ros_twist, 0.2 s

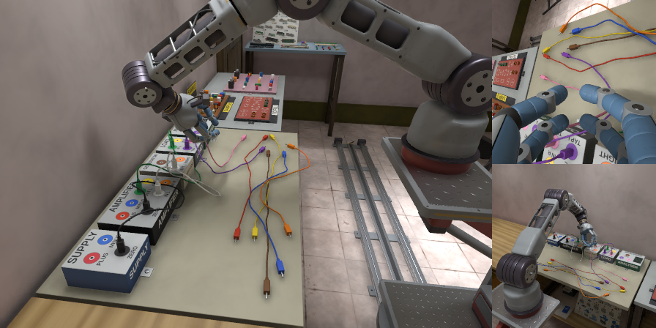R 850 -42 152, -44 -62 -66, -20 78 -60, 12, tips 18 -14 146, 18 14 147, -18 14 146, -18 -14 146. Base. Camera 659 776 514, 9 -86 -49, -99 -11 2

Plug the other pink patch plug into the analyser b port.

twist: {linear: {x: -0.044, y: -0.156, z: -0.012}, angular: {x: -0.02, y: 0.49, z: 0.45}}
gripper: {position: 0.012}
thumb: {thumb_x: 0.000, thumb_y: 0.000, thumb_z: 0.000}
index: {index_x: 0.000, index_y: 0.000, index_z: 0.000}
middle: {middle_x: 0.000, middle_y: 0.000, middle_z: 0.000}
ring: {ring_x: 0.000, ring_y: 0.000, ring_z: 0.000}
cmd_vel: {linear: {x: 0.000, y: 0.000}, angular: {z: 0.00}}
